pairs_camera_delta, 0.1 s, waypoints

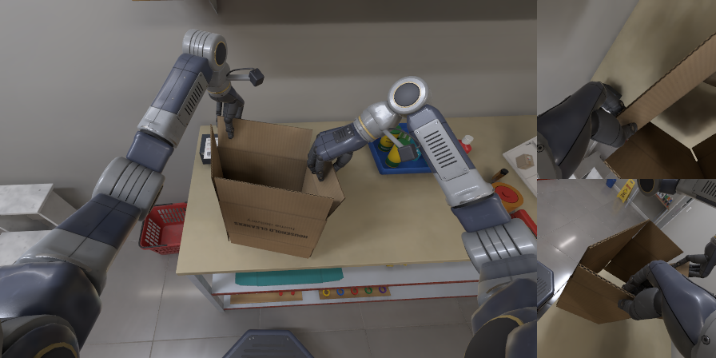R 133 -10 604, -8 60 80, -99 3 -12, 0, tips 15 40 124, 22 52 125, 3 54 125, -12 54 121, -28 52 110. L -100 -129 693, -11 85 52, -29 47 -83, 0, tips 18 -34 123, 21 -47 124, 4 -46 122, -12 -44 120, -27 -49 109. Base. Head 1 53. Camera 824, 0 -59 -80

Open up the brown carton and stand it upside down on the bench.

R: position x=+21 y=-2 z=+6 rotation rx=-0.2 ry=+4.2 rz=+7.7 thumb thumb_x=-2 thumb_y=+33 thumb_z=-18 index index_x=-3 index_y=-20 index_z=-10 middle middle_x=+1 middle_y=-8 middle_z=-4 ring ring_x=+1 ring_y=-7 ring_z=-4 little little_x=+1 little_y=-2 little_z=-1 | L: position x=+24 y=+6 z=-6 rotation rx=-2.3 ry=-4.1 rz=-3.4 thumb thumb_x=-1 thumb_y=-29 thumb_z=-13 index index_x=-3 index_y=+24 index_z=-13 middle middle_x=+1 middle_y=+6 middle_z=-4 ring ring_x=+1 ring_y=+2 ring_z=-1 little little_x=-1 little_y=+0 little_z=+0 | base forward=+1 left=+0 turn_left=+0.0 | head pan=-0.1 tilt=-0.3
